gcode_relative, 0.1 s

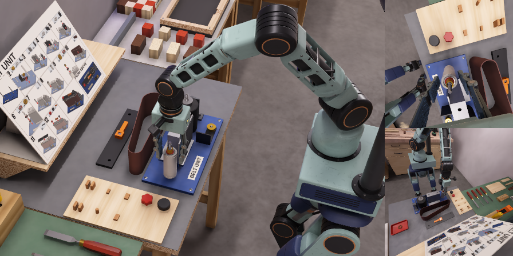R 477 107 100, 0 0 -100, 100 0 0, 56. Base. Camera 96 1234 1400, 19 -68 -71, -95 -30 3

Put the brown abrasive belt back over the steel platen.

G91 G1 X0.7 Y-0.1 Z13.0
